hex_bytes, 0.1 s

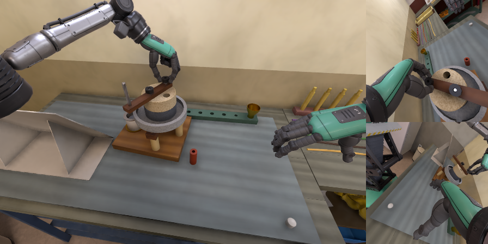R 289 321 221, 0 100 0, -99 0 13, 96, tips 15 -27 114, 21 120 115, 4 120 116, -13 121 113, -28 117 92. L -62 271 506, 0 100 0, -100 0 -6, 19, tips 16 -28 124, 24 -63 126, 5 -61 124, -10 -43 56, -22 -42 51. Base. Head 8 38. Camera 537, -1 68 73, 100 1 0

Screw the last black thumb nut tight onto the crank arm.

8008008008008008000008008008008008008008008008008008008008008008008087FC7F67EE8098E1CEA80481B8008007E48018007E7800800800800800800800800800800800800
